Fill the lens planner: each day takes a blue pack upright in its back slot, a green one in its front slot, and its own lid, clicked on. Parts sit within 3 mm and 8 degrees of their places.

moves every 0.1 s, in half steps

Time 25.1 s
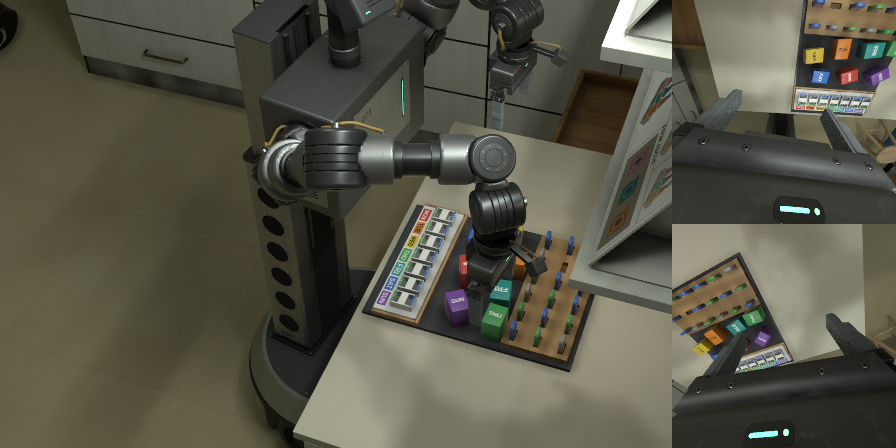C546 R543847535500600500446500416110e482774549 L564833643500600500446500416110e559751711

hold
R500498500 L500498500
R500490500e500492500 L500490500e500492500
R500482500e500482500 L500482500e500480500
R501474502e500472500 L498474501e502472499
R498466501e500464500 L498466501e502464499
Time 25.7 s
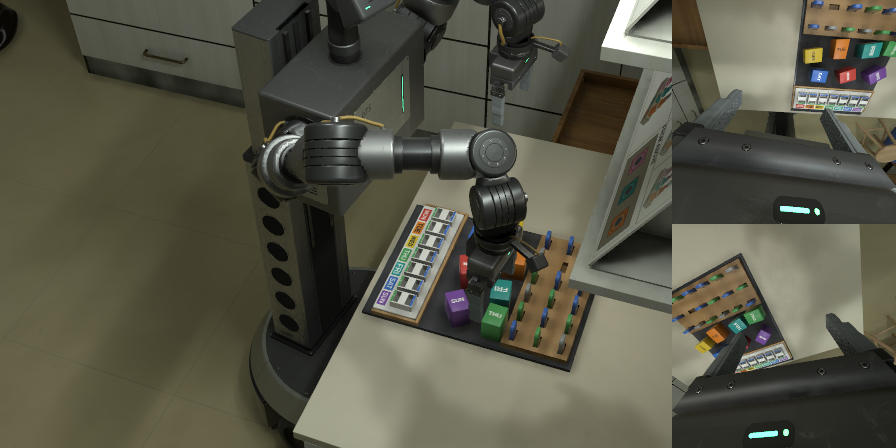C546 R543843535500600500446500416110e482771549 L564830643500600500446500416110e559748711

R498456501e500458500 L500458500e500458500
R500450500e501454502 L500450500e497456502
R500448500e501454506 L500446500e495456503
R500452500e502456503 L501452502e497458502
R500458500e500460500 L501460502e500458500
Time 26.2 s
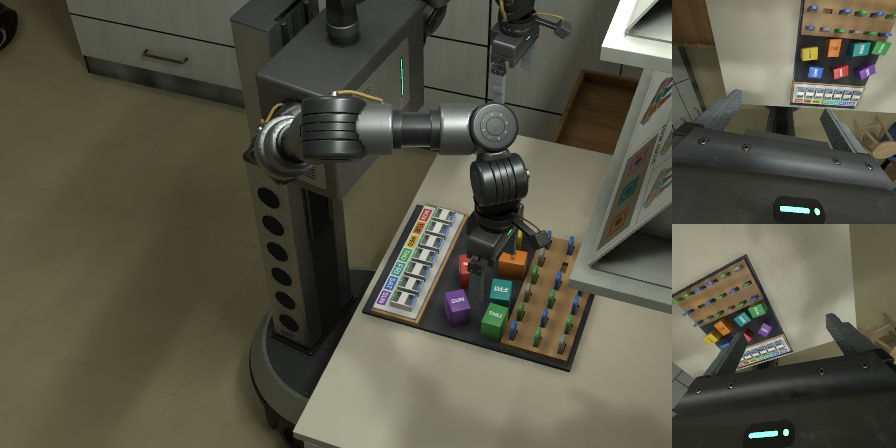C546 R543830535500600500446500416110e482759550 L564816643500600500446500416110e558736712

R500460500e499460498 L500462500e502460499
R500460500e500458500 L500460500e500460500
R500458500e501458502 L500458500e498458501
R500458500e500460500 L498458501e500458500
R500458500e500460500 L498458501e500460500
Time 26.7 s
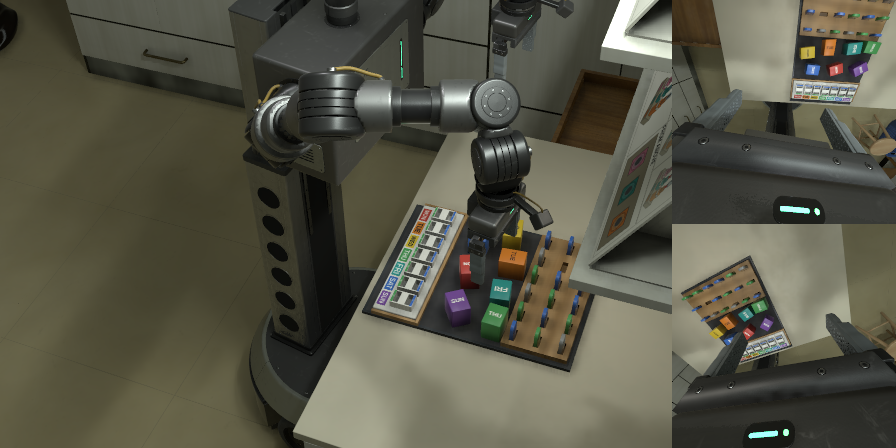C546 R543819535500600500446500416110e482748550 L564805643500600500446500416110e558725712

R500460500e500460500 L500460500e500460500
R500462500e499460498 L502462499e502460499
R500458500e499458498 L500458500e500458500
R500460500e499460498 L500460500e500458500
R498458501e500458500 L500458500e500458500
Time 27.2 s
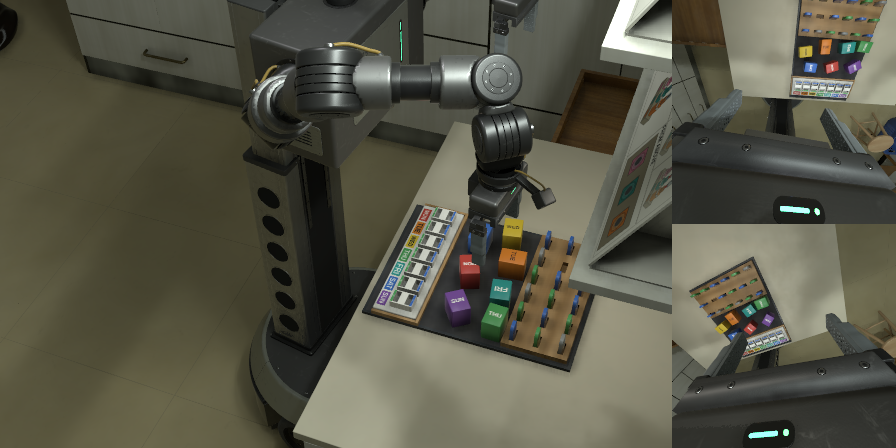C546 R543808535500600500446500416110e482736550 L564794642500600500446500416110e558713712

R498456501e501458502 L501458502e500460500
R500458500e500458500 L500458500e501460502
R501460502e500460500 L498460501e500460500
R500460500e500460500 L500460500e500460500
R500460500e500460500 L500460500e500460500
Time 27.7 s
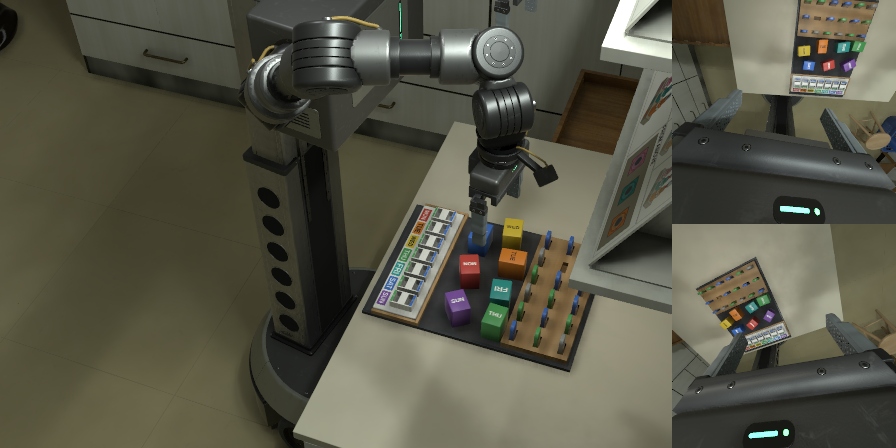C546 R543796535500600500446500416110e482725550 L564783643500600500446500416110e558702712

R500462500e500460500 L500462500e500460500
R500460500e500460500 L500460500e500460500
R500460500e499460498 L500460500e500460500
R501458502e500458500 L498458501e500458500
R498460501e499460498 L499460503e503460501
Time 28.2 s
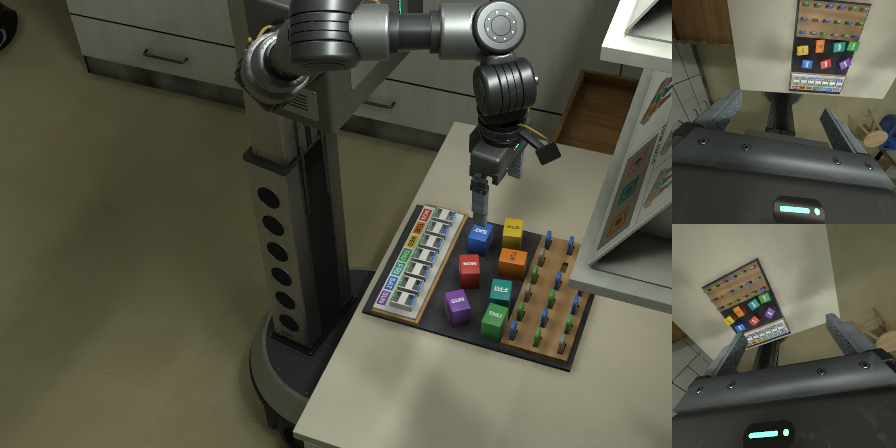C546 R543786535500600500446500416110e482714550 L564772643500600500446500416110e558691711

R498462501e499462498 L501462502e503460501
R500468500e500464496 L500470500e505462497
R500478500e500470496 L500478500e505468497
R500486500e501482497 L500486500e503480498
hold
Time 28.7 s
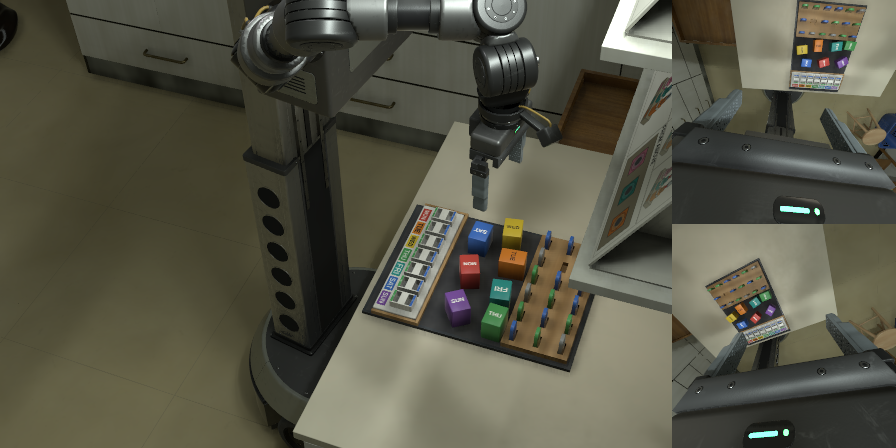C546 R543778535500600500446500416110e482706549 L564765643500600500446500416110e559682711

hold
hold
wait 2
L500498500 B500500499
B499500493
B496500483
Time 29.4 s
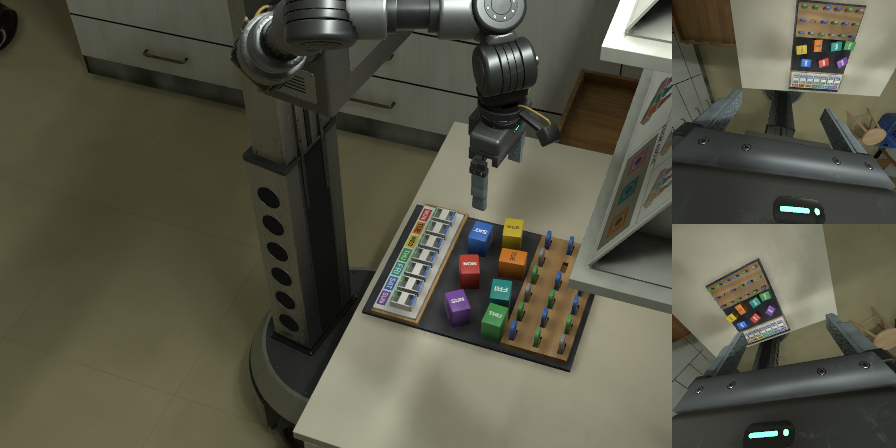C546 R542778535500600500445500416110e480706549 L564765642500600500445500416110e559682711

B493500471
R493498499 L493498499 B491500460
B490500450
L495498498 B488501442
R497500499 B486501435
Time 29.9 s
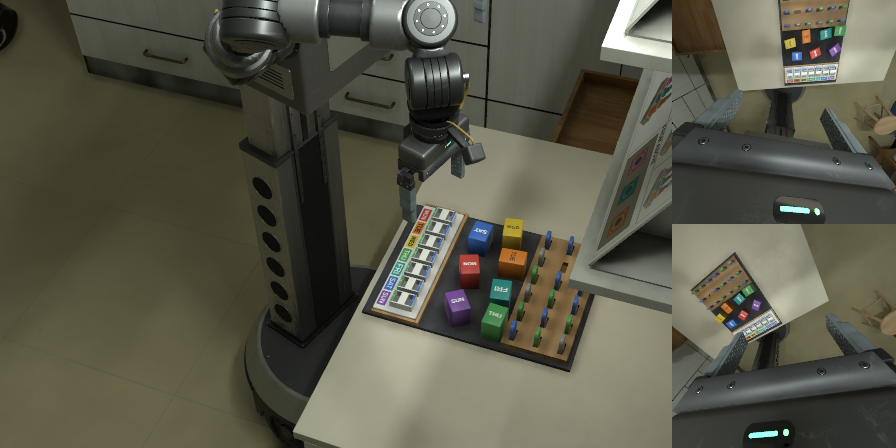C546 R514778528500600500433500426110e456706552 L553765631500600500433500426110e559682699

R497500499 B484501429
L497498502 B483501426
L497498502 B483501424
B483501422
B483501423
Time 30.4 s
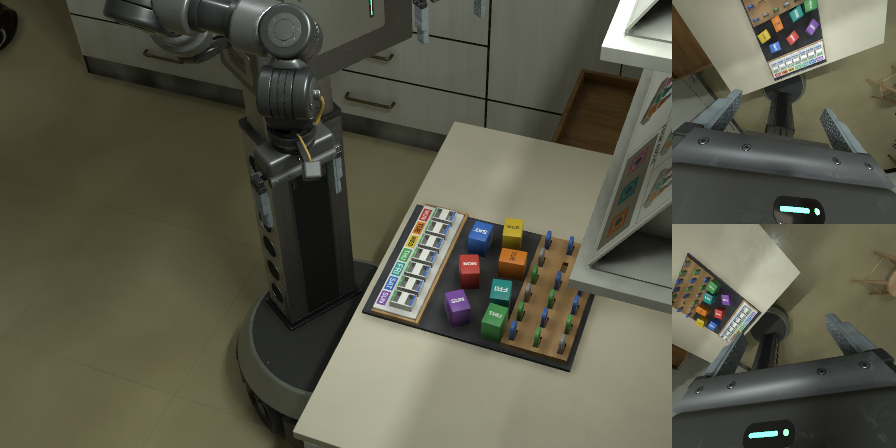C546 R463778529500600500414500448110e414706569 L529764616500600500414500448110e555682680

B484501428
B485501432
B487501439
B488501446
R504498500 B490501455
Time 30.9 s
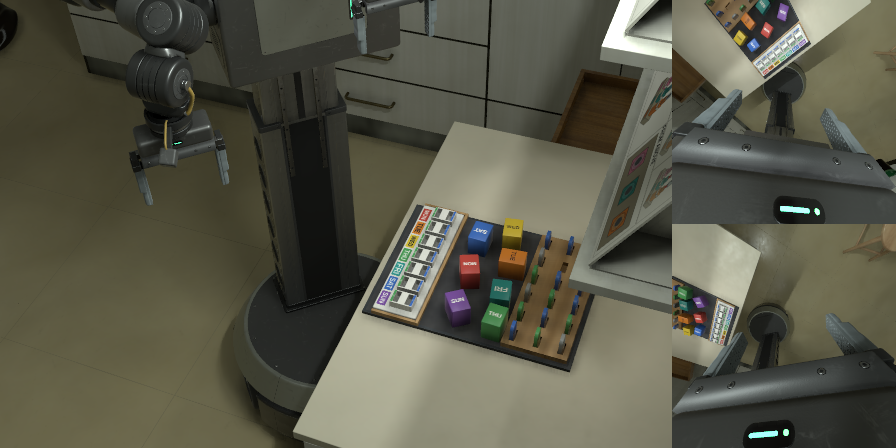C546 R420778541500600500404500471110e383706592 L506764609500600500404500471110e547682665

B492501465
L504500500 B495500476
R506500499 B497500488
L506500499
hold
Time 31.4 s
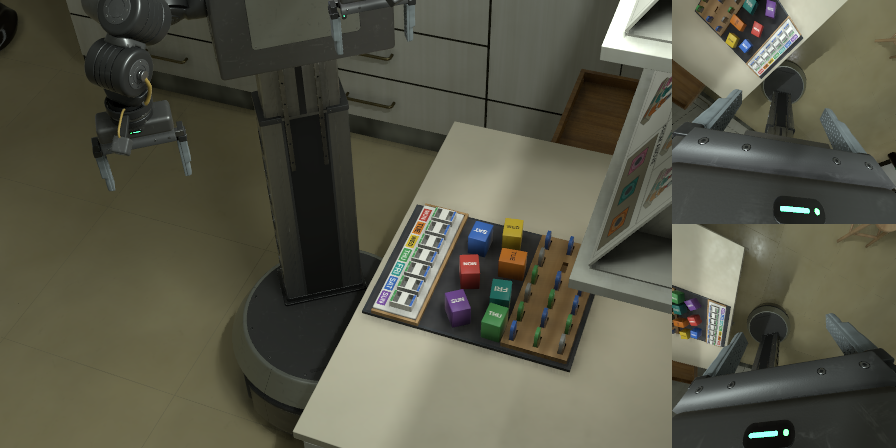C546 R408778547500600500402500479110e375706601 L499764609500600500402500479110e544682660

hold
R500500500
hold
hold
hold
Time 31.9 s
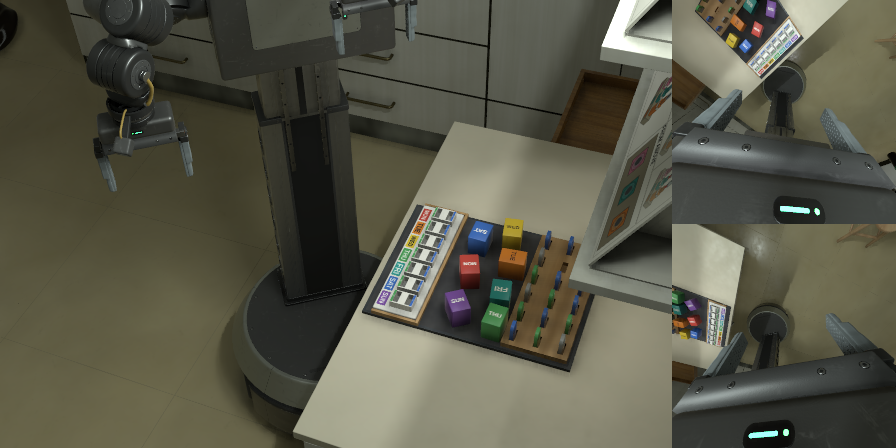C546 R408778547500600500402500479110e375706601 L499764609500600500402500479110e544682661

hold
hold
L502500499500498500500
L501502497500496500500
L500504496499490503500
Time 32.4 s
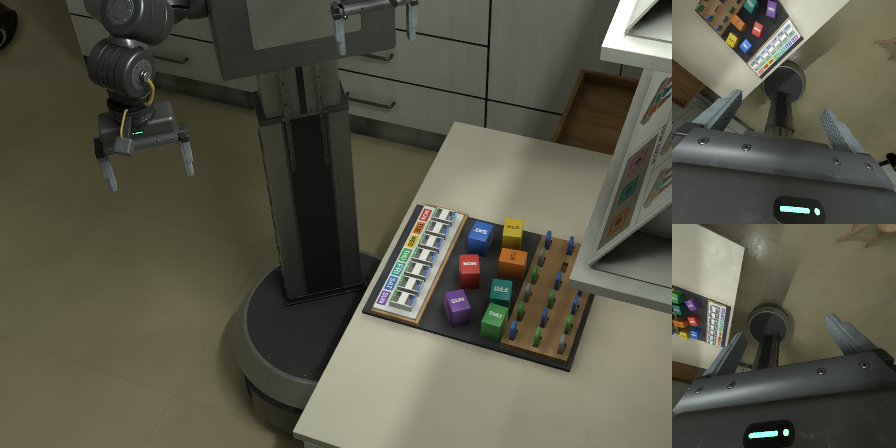C546 R409778547500600500402500479110e375706601 L500765608500600500403500477110e544683660

L502506492499484503500
L507508489500480504500
L508510486500474504500
L509512483499468507500
L508514482499464507500
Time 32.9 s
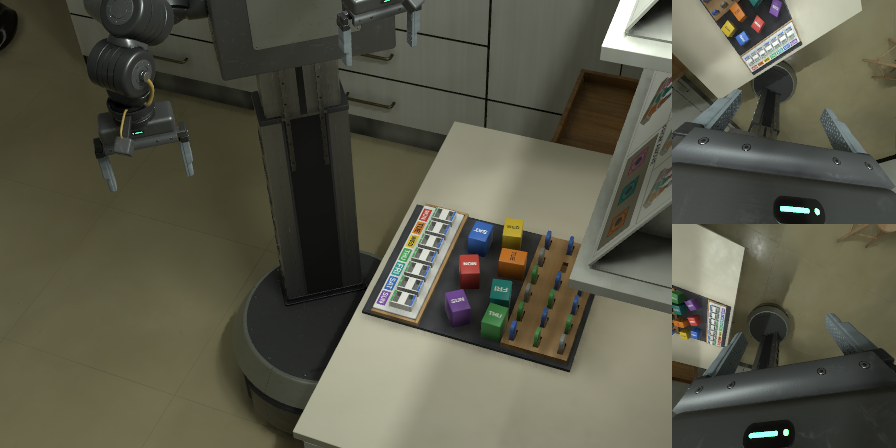C546 R409778547500600500402500479110e375706601 L501767605495600499410495457110e549685657

L510516481499460507500
L512518477500454509500
L515522473503448510500
L518526471503444510500
L520530470506440510500
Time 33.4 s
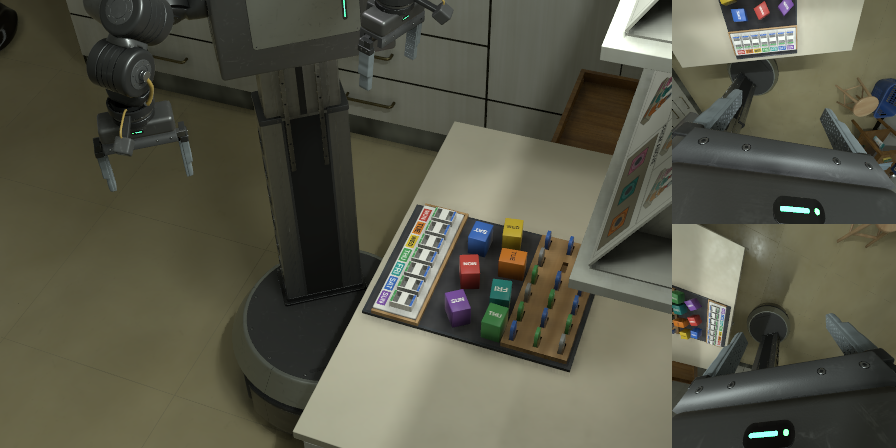C546 R408778547500600500402500479110e375706601 L505773598488599497439490421110e557691650

L523532471507436512500
L524536470507430512500e537532477
L526540469509426511500e537534477
L529542470511424512500
L531546469511420512500
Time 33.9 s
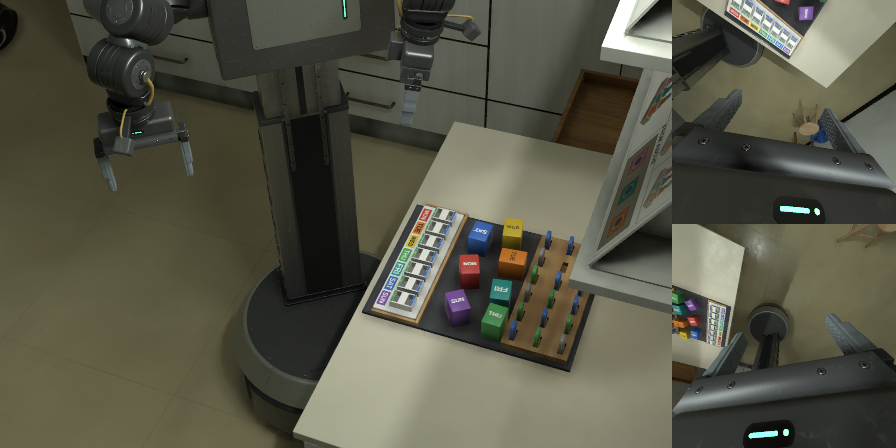C546 R408778547500600500402500479110e375706601 L511783590479598495502495400110e568701642

L535550469513418511500
L539554471516414512500
L541558475519412512500
L543562478519412512500
L545564482520410511500
